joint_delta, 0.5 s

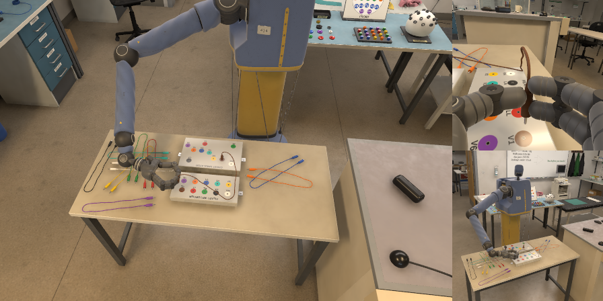R joints 56 67 -86 75 -2 62 149, 819 -457 123, 30 94 -15, 95 -31 1, 1, tips 0 -13 159, 15 10 161, -15 12 161. Torso joints 725. Base. Camera 1591 -225 1249, -64 -1 -77, -2 100 0

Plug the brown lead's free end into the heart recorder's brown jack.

R473479511472513509491499t500524482i500481487m500479487 B500500501
